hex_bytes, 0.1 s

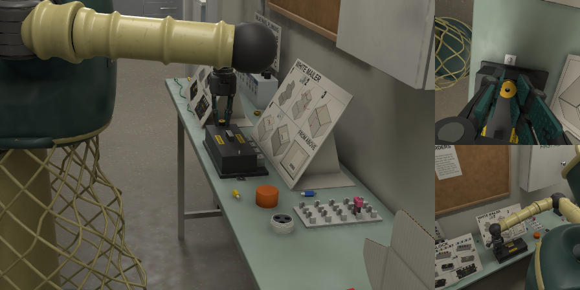R 27 592 1649, 0 100 0, 100 0 9, 21. Camera 1532, 1 38 92, 100 -2 0

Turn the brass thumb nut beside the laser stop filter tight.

800800800801801A79FFF
